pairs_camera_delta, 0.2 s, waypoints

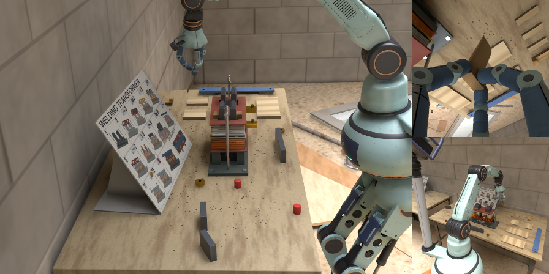R -45 -228 1793, -2 81 59, -37 -56 74, 18, tips 0 -21 147, 5 3 139, -21 13 146. Base. Camera 802, -4 -90 -43

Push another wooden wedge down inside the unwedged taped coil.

position x=+27 y=+2 z=-51 rotation rx=-7.9 ry=+8.2 rz=-13.3 grip=-15 thumb thumb_x=+0 thumb_y=+13 thumb_z=-6 index index_x=-1 index_y=-1 index_z=-1 middle middle_x=+12 middle_y=-16 middle_z=-8 | base forward=+0 left=+0 turn_left=+0.0
